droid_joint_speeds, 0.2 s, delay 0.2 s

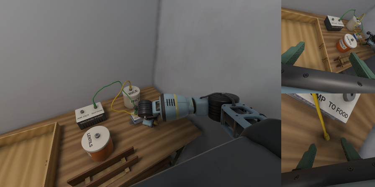R joints 73 37 -91 99 -134 94 17, 466 -252 69, 24 -39 -89, 69 -57 44, 60. L joints -25 37 64 135 -81 80 -9, 271 433 303, 72 -46 -51, -35 -89 30, 110. Torso joints 520. Base. Head -20 39. Camera 88 -30 635, 73 -27 -63, -34 -94 0

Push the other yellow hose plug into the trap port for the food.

[-0.08, 0.01, -0.01, -0.15, -0.03, -0.18, -0.07, 0.76, 0.00, 0.00, 0.00, 0.00, 0.00, 0.00, 0.00, 0.00, 0.000, 0.000, 0.000, 0.00, 0.00, 0.00]
